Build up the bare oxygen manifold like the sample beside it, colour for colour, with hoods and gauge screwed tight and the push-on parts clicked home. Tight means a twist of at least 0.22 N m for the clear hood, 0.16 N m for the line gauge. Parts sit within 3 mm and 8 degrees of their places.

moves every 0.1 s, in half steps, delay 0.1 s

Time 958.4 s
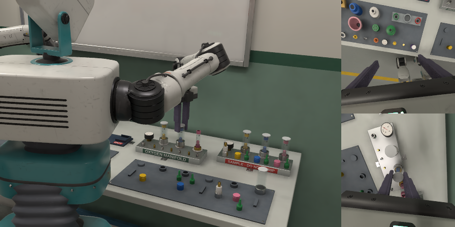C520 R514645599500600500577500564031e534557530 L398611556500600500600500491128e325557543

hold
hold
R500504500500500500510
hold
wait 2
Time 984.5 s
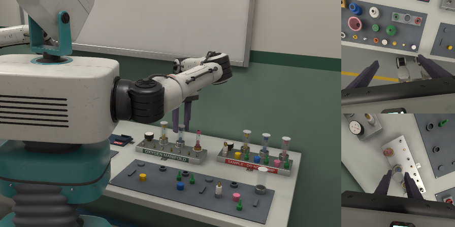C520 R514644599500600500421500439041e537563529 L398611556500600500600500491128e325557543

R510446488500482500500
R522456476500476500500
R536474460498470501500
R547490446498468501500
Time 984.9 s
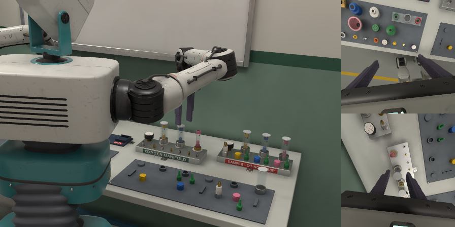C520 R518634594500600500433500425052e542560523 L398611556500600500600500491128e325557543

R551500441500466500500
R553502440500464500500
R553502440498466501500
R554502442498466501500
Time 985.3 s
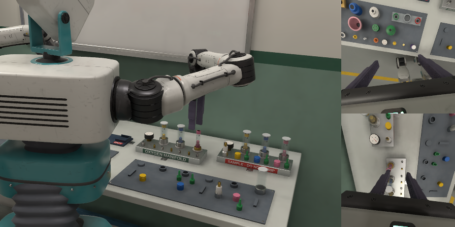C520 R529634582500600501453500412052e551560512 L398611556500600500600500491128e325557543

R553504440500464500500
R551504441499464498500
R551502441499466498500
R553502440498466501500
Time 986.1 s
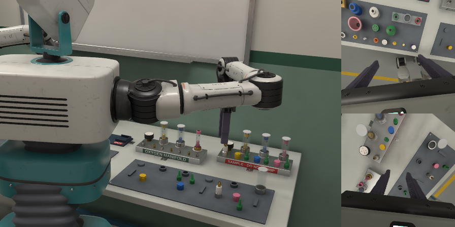C520 R552636556500600501505501400052e563567483 L398611556500600500600500491128e325557543

R553504440498466501500
R552504443500466500500
R551502441499464498500
R553502440499464498500
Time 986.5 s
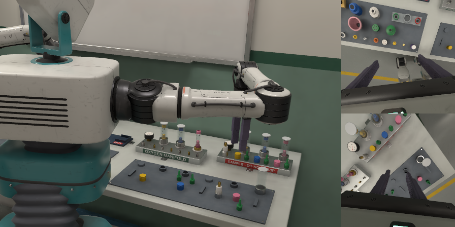C520 R564636543499600501531501405052e565572469 L398611556500600500600500491128e325557543

R553504440500466500500e492528448
R551506441500466500500e492530453
R548512447499466498500e492524462
R542518454497470499500
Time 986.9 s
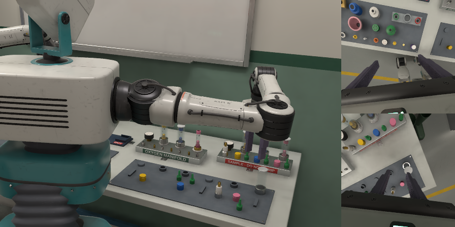C520 R576638528500600501558501418052e563579454 L398611556500600500600500491128e325557543

R527524469497478499500
R513526485499486498500
R504518496
hold
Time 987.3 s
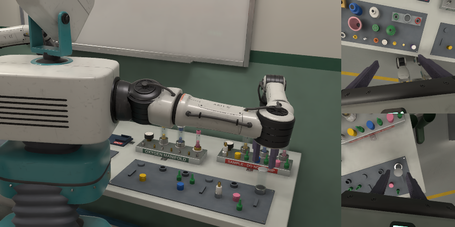C520 R580642524500600500567500426052e562580451 L398611556500600500600500491128e325557543

R500500500500500500500
hold
R500504500
R500520500
R500536500
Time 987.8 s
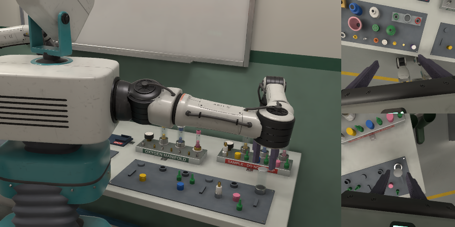C520 R580644524500600500567500426052e562580451 L398611556500600500600500491128e325557543

R500540500
R499536503
R498524501
R500510500
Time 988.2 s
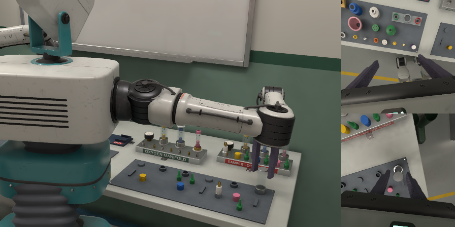C520 R580652524500600500567500426052e562579451 L398611556500600500600500491128e325557543

hold
hold
R500500500500500500475
hold
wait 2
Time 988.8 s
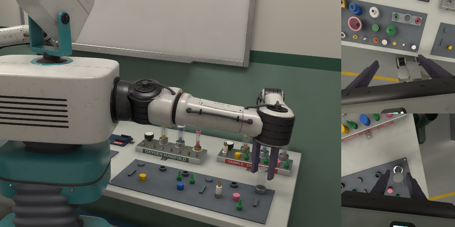C520 R580652524500600500567500426052e562579451 L398611556500600500600500491128e325557543

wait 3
R500500500500500500494
hold
hold
R497476504
R491454513
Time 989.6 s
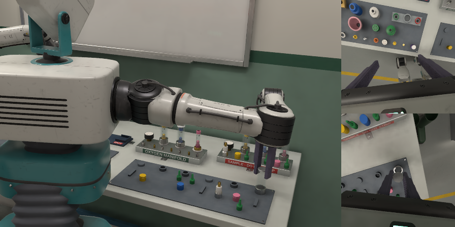C520 R580652524500600500567500426031e562579451 L398611556500600500600500491128e325557543

R475450535
R460456554
R450462570
R444466577
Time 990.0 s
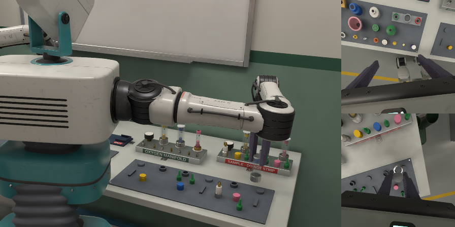C520 R575642531500600500567500426031e564577457 L398611556500600500600500491128e325557543

R443468579
R443468579
R442468580e493464580
R442468580e488460580
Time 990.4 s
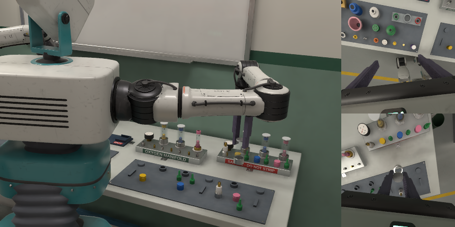C520 R561634551500600499567499426031e564568478 L398611556500600500600500491128e326557543

R444466581
R443468579
R442468580
R442468580
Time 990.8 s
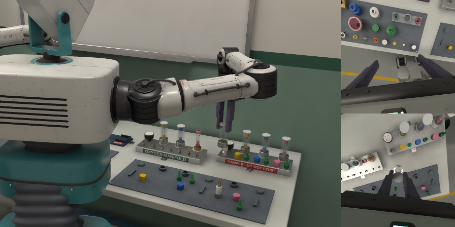C520 R550628566500600499567499426031e561562492 L398611556500600500600500491128e326557543

R443468578
R444470577
R452482566e455480562
R463500552
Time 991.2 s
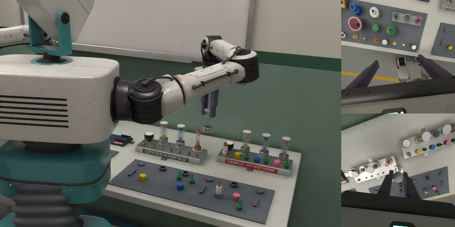C520 R537621584500600499567499426031e551557510 L398611556500600500600500491128e326557543

R477532534
R488562517
R498578505
R501580502
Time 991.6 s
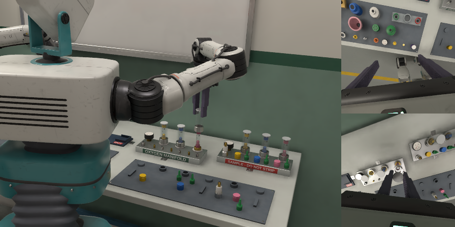C520 R531630592500600499567500426031e546560519 L398611556500600500600500491128e326557543

R500564500
R500540500
R500516500
R499504498
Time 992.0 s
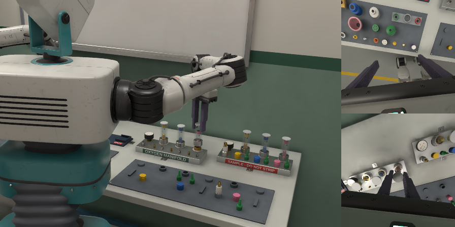C520 R531642592500600500567500426031e546564519 L398611556500600500600500491128e325557543

hold
R500500500
hold
R500502500
R500506500
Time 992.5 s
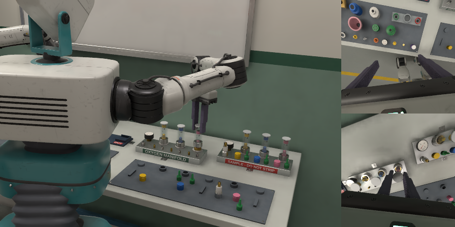C520 R531642592500600500567500426031e546564519 L398611556500600500600500491128e325557543

R500508500
R500510500
R500512500
R500512500
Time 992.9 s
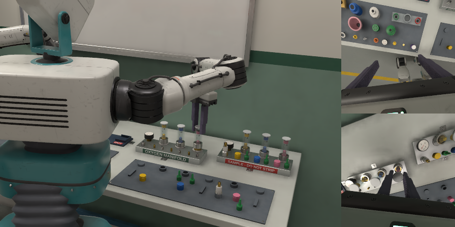C520 R531644592500600500567500426031e546565519 L398611556500600500600500491128e325557543

hold
hold
R500504500500546500500e498494501
R500504500500592500500
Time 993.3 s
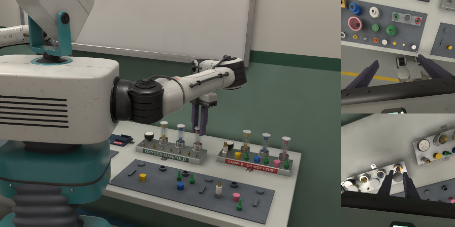C520 R531645592500600500567500426031e546565519 L398611556500600500600500491128e325557543

R500504500500608500500
R500504500500608500500
R500504500500610500500e498492501
R500504500500610500500
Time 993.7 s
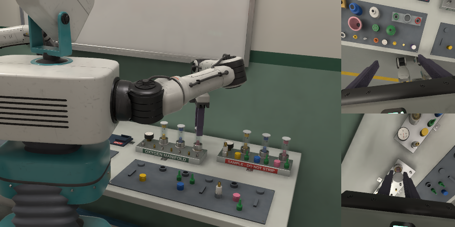C520 R531645592500600500499500400031e546564519 L398611556500600500600500491128e325557543

R500504500500610500500
R500504500500610500500
R500504500500610500500
R500504500500610500500e496490502
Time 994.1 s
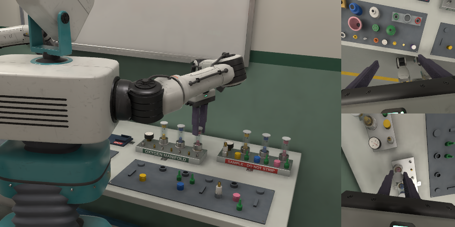C520 R531645592500600500425500434031e546563520 L398611556500600500600500491128e325557543

R500504500500608500500
R500504500500608500500
R500504500500610500500
R500504500500610500500
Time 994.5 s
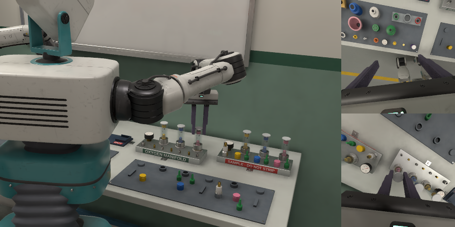C520 R531645592500600500400500510031e545561520 L398611556500600500600500491128e325557543

R500504500500610500500e496490502
R500504500500610500500
R500504500500610500500
R500502500501608502500
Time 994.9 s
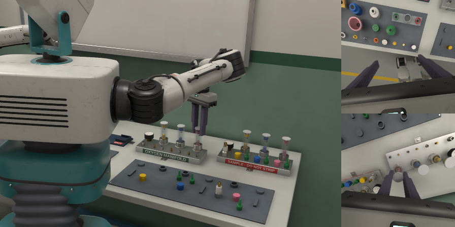C520 R531645592500600500440500580031e544560520 L398611556500600500600500491128e325557543

R500502500501608502500
R500502500500610500500
R500502500500610500500
R500502500500608500500
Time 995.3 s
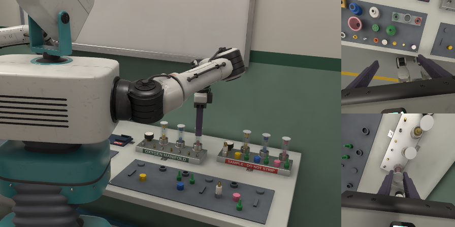C520 R531645592500600500519500598031e544559520 L398611556500600500600500491128e325557543

R500502500500608500500
R500502500500602500500
R500502500500562500500
R500502500500522500500
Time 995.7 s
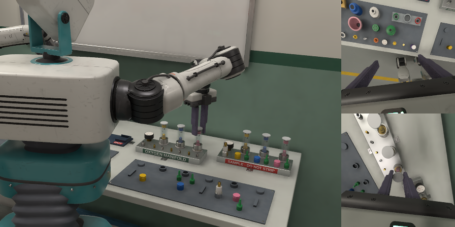C520 R531645592500600500587500550031e544557521 L398611556500600500600500491128e325557543

hold
hold
R500502500500498500510
hold
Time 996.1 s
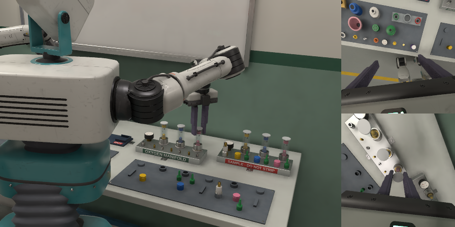C520 R531645592500600500589500546031e544557521 L398611556500600500600500491128e325557543

hold
hold
hold
R500500500
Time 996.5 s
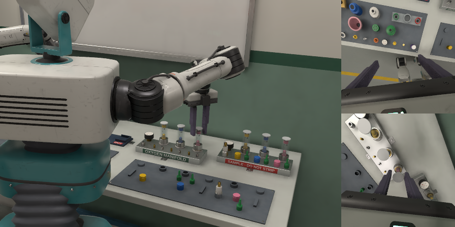C520 R531645592500600500588500547041e544557521 L398611556500600500600500491128e325557543

R500500500500498500500
R500498500500488500500
R500498500500470500500
R500498500500438500500
R500500500500408500500
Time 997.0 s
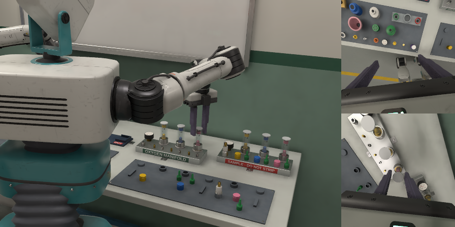C520 R531645592500600500579500562041e544558521 L398611556500600500600500491128e325557543

R501500502500396500500
R501500502501394502500
R500500500501394502500
R500500500502392499500
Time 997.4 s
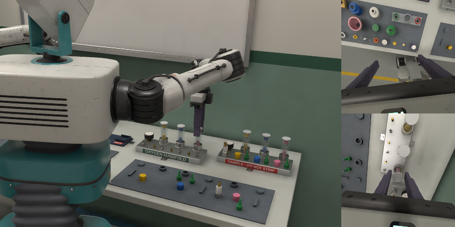C520 R531645592499600500512500599041e545561520 L398611556500600500600500491128e325557543

R500500500502392499500
R500500500500394500500
R500500500500394500500e500502500
R500502500500394500500
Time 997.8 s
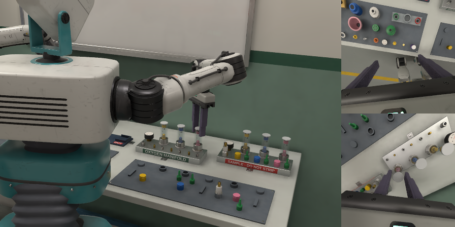C520 R531645592500600500436500577041e545562520 L398611556500600500600500491128e325557543

R500500500500394500500
R500500500500392500500
R500500500500392500500
R500500500502394499500e502500499
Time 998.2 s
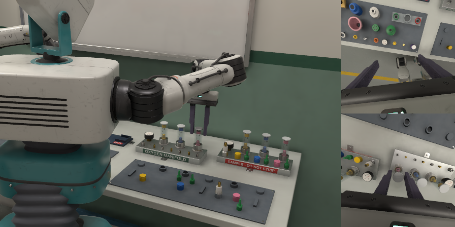C520 R531645592500600500401500516041e546563520 L398611556500600500600500491128e325557543

R500500500500394500500
R500500500500394500500
R500500500500394500500
R500500500500392500500
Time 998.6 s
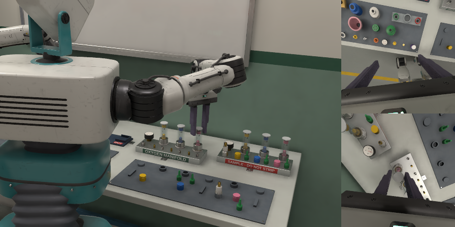C520 R531645592500600500427500432041e546564519 L398611556500600500600500491128e325557543

R500500500500392500500
R500500500500394500500e500500500
R500502500500394500500
R498500501500392500500
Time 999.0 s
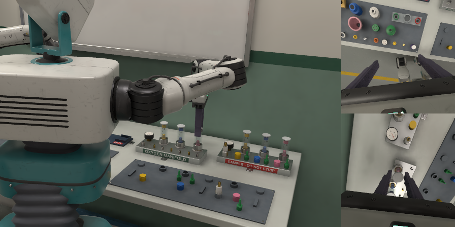C520 R531645592500600500500500400041e546565519 L398611556500600500600500491128e325557543

R500500500500394500500
R500500500500394500500
R502500499500392500500
R500500500500392500500e498496501
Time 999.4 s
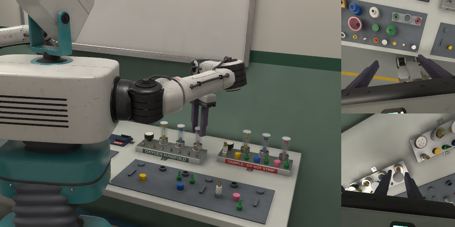C520 R531645592500600500565500424041e547566519 L398611556500600500600500491128e325557543

R500500500500394500500
R500498500500402500500
R500500500500438500500
hold
